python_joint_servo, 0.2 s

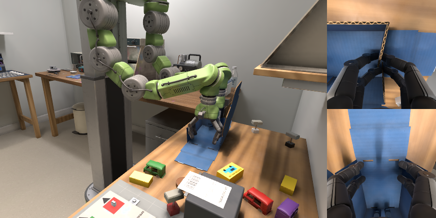R joints -18 6 32 72 126 140 -40, 509 -62 820, 1 0 -100, -100 -7 -1, 76, tips 19 -46 147, 18 46 147, -18 45 146, -18 -47 146. L joints -11 -5 42 70 129 135 53, 499 120 809, 2 0 -100, -5 100 0, 0, tips 19 2 142, 18 -12 145, -18 -3 143, -18 11 145. Torso joints 695. Base. Camera 732 -762 1199, -49 80 -34, 85 53 3
right.servo_j([-0.309, 0.097, 0.565, 1.249, 2.196, 2.445, -0.704])
right.gripper.move(0.076)
right.move_thumb(0.019, -0.046, 0.147)
right.move_index(0.018, 0.046, 0.147)
right.move_middle(-0.018, 0.045, 0.146)
right.move_ring(-0.018, -0.047, 0.146)
left.servo_j([-0.184, -0.080, 0.741, 1.215, 2.258, 2.355, 0.927])
left.gripper.move(0.000)
left.move_thumb(0.019, 0.002, 0.142)
left.move_index(0.018, -0.012, 0.145)
left.move_middle(-0.018, -0.003, 0.143)
left.move_ring(-0.018, 0.011, 0.145)
torso.move(0.695)
base.move(0.000, 0.000, 0.000)

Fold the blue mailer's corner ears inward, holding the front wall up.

right.servo_j([-0.311, 0.080, 0.650, 1.226, 2.115, 2.548, -0.785])
right.move_thumb(0.019, -0.047, 0.147)
right.move_middle(-0.018, 0.060, 0.144)
right.move_ring(-0.018, -0.059, 0.145)
left.servo_j([-0.185, -0.076, 0.725, 1.211, 2.269, 2.341, 0.942])
left.move_thumb(0.018, -0.009, 0.135)
left.move_index(0.018, 0.001, 0.140)
left.move_middle(-0.018, 0.010, 0.137)
left.move_ring(-0.018, -0.003, 0.140)
base.move(0.000, 0.000, 0.001)
